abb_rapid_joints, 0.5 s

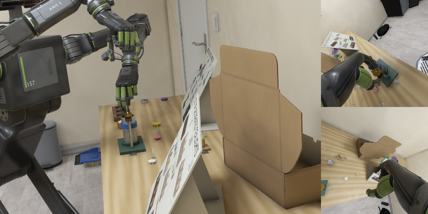R joints 108 17 -75 72 73 -91 38, 583 -58 351, -1 -11 -99, 97 22 -3, 39, tips 15 10 125, 15 83 125, 6 44 74, -10 41 66, -22 39 59. L joints 113 55 -115 121 101 -41 -6, 407 122 143, 1 0 -100, -40 92 0, 36, tips 15 -21 124, 24 -73 126, 6 -73 126, -10 -39 65, -22 -39 58. Torso joints 389. Base. Camera 1442 -1027 525, -59 77 -25, 81 58 -10
T_ROB_R: MoveAbsJ [108.1,17.4,-75.2,72.3,72.9,-91.3,38.3], vmax, fine, tool0;
T_ROB_R: g_MoveTo 38.8;
T_ROB_R: Set_thumb [15.0,9.7,124.7];
T_ROB_R: Set_index [14.9,83.3,125.4];
T_ROB_R: Set_middle [6.2,43.8,74.1];
T_ROB_R: Set_ring [-9.8,40.6,65.9];
T_ROB_R: Set_little [-21.6,39.5,59.4];
T_ROB_L: MoveAbsJ [112.6,54.9,-114.8,121.1,101.2,-41.5,-5.9], vmax, fine, tool0;
T_ROB_L: g_MoveTo 36.4;
T_ROB_L: Set_thumb [15.4,-21.3,124.0];
T_ROB_L: Set_index [24.4,-72.8,125.5];
T_ROB_L: Set_middle [5.8,-72.7,125.7];
T_ROB_L: Set_ring [-9.6,-39.3,64.7];
T_ROB_L: Set_little [-21.5,-38.8,58.1];
Set_torso [389.1];
Set_base [0.0,0.0,0.0];

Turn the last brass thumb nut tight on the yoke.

T_ROB_R: g_MoveTo 39.0;
T_ROB_R: Set_thumb [14.8,9.6,124.8];
T_ROB_R: Set_index [15.0,83.8,125.4];
T_ROB_R: Set_middle [6.3,43.9,74.2];
T_ROB_R: Set_ring [-9.8,40.5,65.7];
T_ROB_R: Set_little [-21.3,39.4,58.8];
T_ROB_L: MoveAbsJ [111.0,51.8,-111.0,133.5,62.2,-58.7,66.2], vmax, fine, tool0;
T_ROB_L: Set_thumb [15.3,-21.3,124.0];
T_ROB_L: Set_index [24.3,-72.6,125.5];
T_ROB_L: Set_middle [5.8,-72.6,125.8];
T_ROB_L: Set_ring [-9.5,-40.3,65.7];
T_ROB_L: Set_little [-20.7,-38.9,59.7];
Set_base [0.0,-0.1,0.0];
